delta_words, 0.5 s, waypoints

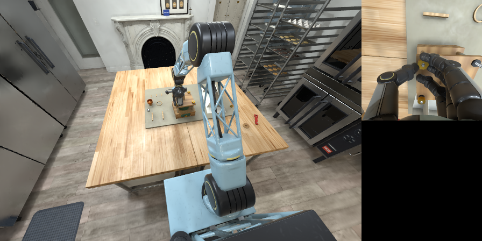R -18 705 767, -1 100 0, -22 0 98, 17, tips 0 -18 174, 30 3 175, 0 22 178, -30 -4 172. Base. Camera 1791, 0 77 64, 100 0 0

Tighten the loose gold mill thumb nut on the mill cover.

R left 4 up 1 near 5 cw 45 close 15t500523489i500494497m500480493r500500500 B500500500
